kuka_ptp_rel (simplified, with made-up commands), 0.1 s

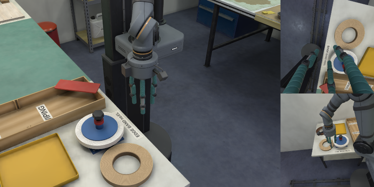R joints 35 2 7 129 -12 50 75, 399 -242 179, 2 1 -100, 81 -59 1, 61. Torso joints 739. Base. Camera 1052 -700 833, -66 45 -61, 56 83 0

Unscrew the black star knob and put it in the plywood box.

PTP_REL {A1 1.36, A2 3.00, A3 0.13, A4 -0.50, A5 -0.18, A6 0.29, A7 4.80}
